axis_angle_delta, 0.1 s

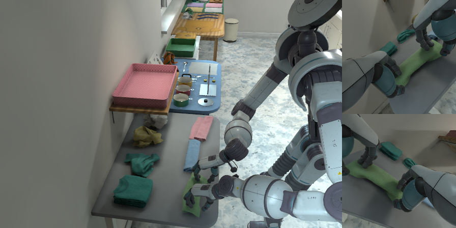R 461 215 781, 12 -2 -99, 99 -7 12, 36, tips 21 30 153, 30 86 154, 6 86 154. L 478 383 780, 13 0 -99, -95 29 -12, 36, tips 21 -30 153, 30 -86 154, 6 -86 154. Base. Camera 456 1285 1892, 13 -82 -56, -99 -15 -1

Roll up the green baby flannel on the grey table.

right position: 0.0 -0.1 -0.8; rotation: -0.67 -0.57 0.47 0.1; gripper: 3.6; thumb: 0.0 0.0 0.0; index: 0.0 0.0 0.0; middle: 0.0 0.0 0.0
left position: -0.1 0.0 -0.8; rotation: -0.17 0.98 -0.05 0.2; gripper: 3.6; thumb: 0.0 0.0 0.0; index: 0.0 0.0 0.0; middle: 0.0 0.0 0.0
base: 0.0 0.0 0.0
